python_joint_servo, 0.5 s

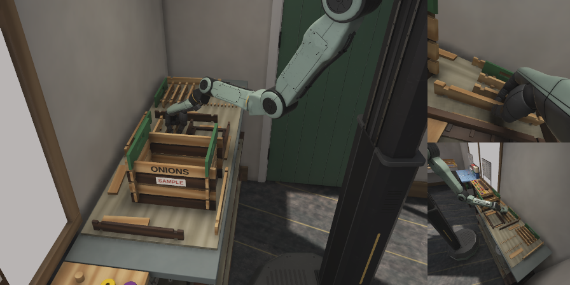R joints 46 21 64 32 -53 -36, 590 -362 63, 13 13 -98, 94 -32 8, 0, tips 20 45 148, 23 68 149, 8 52 78, -13 45 71. Torso joints 838. Base. Camera 406 943 948, 1 -81 -58, -100 -1 -1
arm.servo_j([0.802, 0.362, 1.112, 0.555, -0.927, -0.635])
arm.gripper.move(0.000)
arm.move_thumb(0.020, 0.045, 0.148)
arm.move_index(0.023, 0.068, 0.149)
arm.move_middle(0.008, 0.052, 0.078)
arm.move_ring(-0.013, 0.045, 0.071)
torso.move(0.838)
base.move(0.000, 0.000, 0.000)

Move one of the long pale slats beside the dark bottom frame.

arm.servo_j([0.802, 0.371, 1.061, 0.572, -0.890, -0.663])
arm.move_thumb(0.022, 0.061, 0.143)
arm.move_index(0.025, 0.054, 0.144)
arm.move_middle(0.008, 0.052, 0.079)
